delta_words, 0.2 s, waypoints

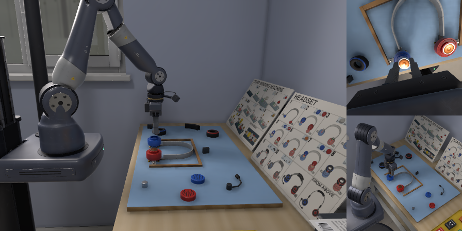R -70 317 991, 0 100 0, 6 0 -100, 30. Base. Camera 409, 0 25 97, 100 -1 0

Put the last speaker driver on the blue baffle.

R right 1 down 4 away 10 tipaway 0 close 10 B500500500
